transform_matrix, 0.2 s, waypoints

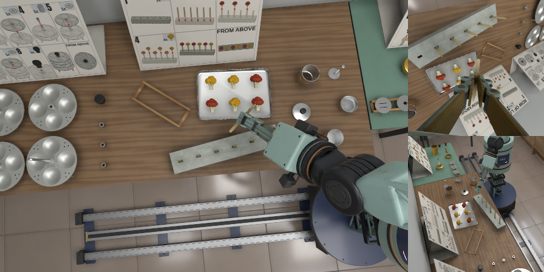R 659 -445 1051, 38 -52 -76, 78 -26 57, 9. Base. Camera 789 -314 1807, -1 -13 -99, -99 10 0
matrix: 0.495 0.780 0.383 0.659 0.814 -0.262 -0.518 -0.445 -0.304 0.568 -0.765 1.051; gripper: 0.009
base: 0.000 0.000 0.000

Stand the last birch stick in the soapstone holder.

matrix: 0.443 0.838 0.320 0.628 0.766 -0.168 -0.621 -0.430 -0.466 0.520 -0.716 1.051; gripper: 0.006
